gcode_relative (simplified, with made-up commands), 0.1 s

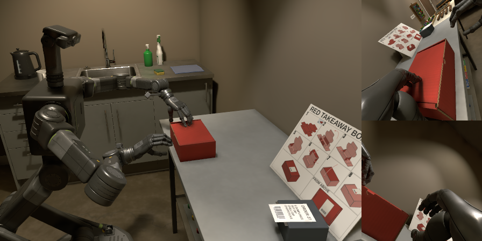R 446 -126 939, 90 11 -42, 42 4 91, 41, tips 15 19 125, 21 75 125, 4 76 125, -12 76 122, -27 79 109. L 529 123 929, 14 -19 -97, -57 79 -24, 96, tips 15 12 123, 21 -103 125, 3 -109 124, -13 -106 121, -28 -104 102. Base. Camera 382 -1201 1530, 11 91 -40, 99 -13 -3

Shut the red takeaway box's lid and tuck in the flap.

T1 G91 G1 X8.9 Y-20.7 Z0.2 A-0.1 B0.4 C-0.7 S41.4
T1 M100 (ring) 0.0 -1.0 0.0
T1 M100 (little) 0.1 -1.4 0.0
T2 G91 G1 X0.9 Y-0.2 Z6.8
T2 M100 (index) -0.3 -1.3 -1.1
